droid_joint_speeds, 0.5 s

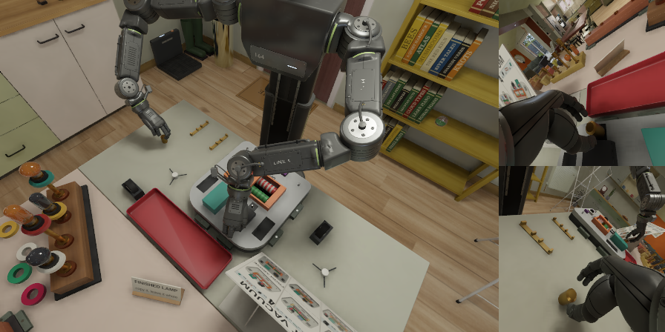R joints 66 78 -104 95 128 -46 -95, 378 -349 53, 0 0 -100, 11 99 0, 40, tips 12 13 104, 20 66 105, 5 66 105, -8 34 56, -18 33 50. L joints 78 25 -105 87 40 -70 98, 591 95 101, 0 0 -100, -95 -32 0, 32, tips 13 -17 105, 20 -61 105, 6 -62 105, -9 -34 56, -18 -33 50. Torso joints 811. Base. Camera 833 251 813, -52 -24 -82, -47 88 4

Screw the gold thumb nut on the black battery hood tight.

[0.00, 0.00, 0.00, 0.00, 0.00, 0.00, 0.00, 0.50, 0.000, 0.000, 0.000, 0.000, 0.000, 0.000, 0.000, 0.000, 0.000, 0.000, 0.000, 0.000, 0.000, 0.000, 0.000, -0.03, -0.04, -0.07, -0.07, -0.03, 0.09, 0.02, 0.77, 0.000, -0.015, 0.001, -0.002, 0.016, 0.000, 0.000, 0.015, 0.000, 0.000, 0.000, 0.000, 0.000, 0.000, 0.000, 0.000, 0.000, 0.000, 0.000]
